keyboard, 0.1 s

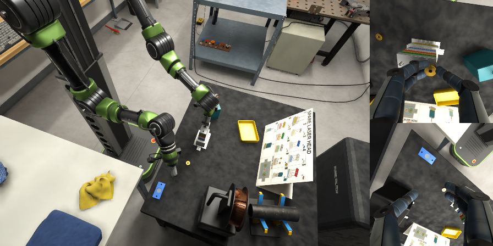R -35 801 313, 0 100 1, -38 -1 92, 53, tips 0 -36 145, 12 34 146, -12 35 147. L 155 891 618, 0 100 -5, 32 5 95, 13, tips 0 16 143, 12 -12 144, -12 -15 146. Base. Camera 1054, 3 83 56, 100 -4 0

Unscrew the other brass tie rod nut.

L> k1 q13 x13
